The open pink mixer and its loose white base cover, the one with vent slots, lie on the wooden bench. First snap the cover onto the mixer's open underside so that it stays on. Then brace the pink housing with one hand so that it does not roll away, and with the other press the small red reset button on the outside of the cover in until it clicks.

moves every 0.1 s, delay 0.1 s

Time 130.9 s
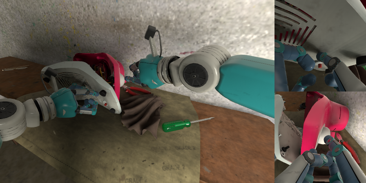C532 R499538339437534570570564531000t500518608i518500630m500527632r482500631e579516247 L468555341566518573536407490006t500500624i519500591m500481591r481500591e425546228 E526531

R485508469508495491500r498500500e500517483
R485508469508495491500r498500500e499516484 Lt500502500
R485508469508496491500r498500500e497517483
R483509470508496491500
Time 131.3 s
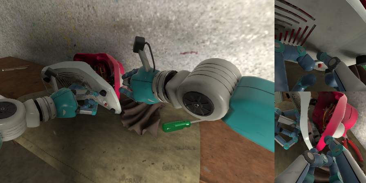C532 R493541324437535570576549544000t500518608i518500630m500527632r485500630e579527236 L468555340566518573536407490007t500501624i519500591m500481591r481500591e425547228 E526531

R479507476507496493500 Lt500500499
R476506485505497495500r496500501
R477504495502498497500 Lt500499500
R479502502 Lt500499500
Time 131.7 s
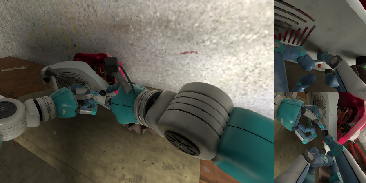C532 R483544315437534570577537551000t500518608i518500630m500526632r485500630e572531233 L468555341566518573536407490007t500501623i519500591m500481591r481500591e425546229 E526531

R484500504t500502498
R489500503r497500500
R494499501t500501499r497500500
Rt500501499
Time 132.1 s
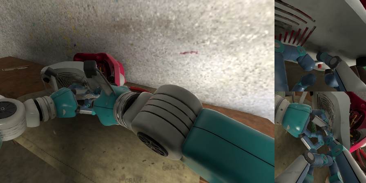C532 R477545316437535570577537552000t500518608i518500630m500527632r482500631e567531234 L468555341566518573536407490006t500500623i519500591m500481591r481500591e426546228 E526531

Rr498500500
hold
hold
Rr496500501
R501499500r496500501
